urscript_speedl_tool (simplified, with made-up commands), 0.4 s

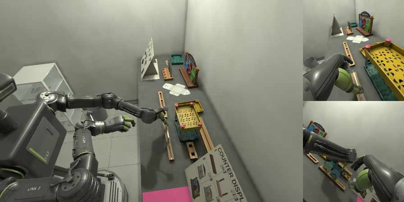R -175 639 477, 50 84 19, 79 -54 30, 39, tips 15 20 124, 23 74 125, 7 74 125, -10 40 66, -21 39 59. L 28 792 648, 49 87 5, 8 1 -100, 56, tips 15 2 125, 15 -95 125, 6 -43 74, -10 -40 66, -21 -39 59. Base. Camera 925, -6 69 72, 100 8 0

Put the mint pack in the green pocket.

right: speedl(in_tool([0.000, 0.000, 0.000, 0.00, 0.00, 0.00]), a=5)
right: rq_move(150)
right: set_thumb([0.000, 0.000, 0.000])
right: set_index([0.000, 0.000, 0.000])
right: set_middle([0.000, 0.000, 0.000])
right: set_ring([0.000, 0.000, 0.000])
right: set_little([0.000, 0.000, 0.000])
left: speedl(in_tool([-0.035, -0.003, 0.050, 0.00, 0.00, 0.00]), a=5)
left: rq_move(106)
left: set_thumb([0.000, 0.000, 0.000])
left: set_index([0.000, 0.000, 0.000])
left: set_middle([0.000, 0.000, 0.000])
left: set_ring([0.000, 0.000, 0.000])
left: set_little([0.000, 0.000, 0.000])
set_base([0.000, 0.000, 0.000])
